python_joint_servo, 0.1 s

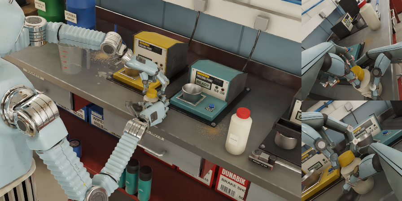R joints 8 26 1 109 40 -30 64, 596 -189 52, 39 87 -30, 92 -40 3, 55, tips 16 55 128, 24 126 128, 6 128 127, -12 130 123, -28 125 107. L joints 93 26 -76 74 78 -40 17, 603 -197 106, 0 0 -100, -56 83 0, 36, tips 19 -64 127, 26 -118 127, 6 -115 127, -9 -62 60, -21 -62 52. Torso joints 375. Camera -483 -907 950, 69 45 -57, 58 -81 6
right.servo_j([0.145, 0.455, 0.011, 1.900, 0.702, -0.531, 1.112])
right.gripper.move(0.055)
right.move_thumb(0.016, 0.055, 0.128)
right.move_index(0.024, 0.126, 0.128)
right.move_middle(0.006, 0.128, 0.127)
right.move_ring(-0.012, 0.130, 0.123)
right.move_little(-0.028, 0.125, 0.107)
left.servo_j([1.621, 0.446, -1.334, 1.287, 1.358, -0.691, 0.294])
left.gripper.move(0.036)
left.move_thumb(0.019, -0.064, 0.127)
left.move_index(0.026, -0.118, 0.127)
left.move_middle(0.006, -0.115, 0.127)
left.move_ring(-0.009, -0.062, 0.060)
left.move_little(-0.021, -0.062, 0.052)
torso.move(0.375)

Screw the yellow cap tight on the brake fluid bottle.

right.servo_j([0.147, 0.464, 0.010, 1.897, 0.717, -0.531, 1.112])
right.gripper.move(0.040)
right.move_thumb(0.016, 0.071, 0.127)
right.move_index(0.024, 0.113, 0.127)
right.move_middle(0.007, 0.120, 0.126)
right.move_ring(-0.011, 0.126, 0.124)
right.move_little(-0.027, 0.123, 0.107)
left.servo_j([1.583, 0.419, -1.259, 1.177, 1.593, -0.721, -0.106])
left.gripper.move(0.021)
left.move_thumb(0.017, -0.080, 0.124)
left.move_index(0.025, -0.103, 0.125)
left.move_middle(0.006, -0.104, 0.125)
left.move_ring(-0.010, -0.064, 0.059)
left.move_little(-0.021, -0.062, 0.051)
